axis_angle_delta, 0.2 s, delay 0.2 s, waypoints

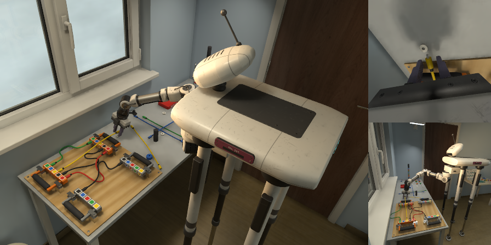R 816 -58 54, 20 18 -96, -98 2 -20, 34. Base. Camera -237 837 1155, 44 -67 -60, -80 -59 7

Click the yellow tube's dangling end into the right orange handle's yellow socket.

position: 0.0 0.0 0.0; gripper: 0.0
base: 0.0 0.0 0.0
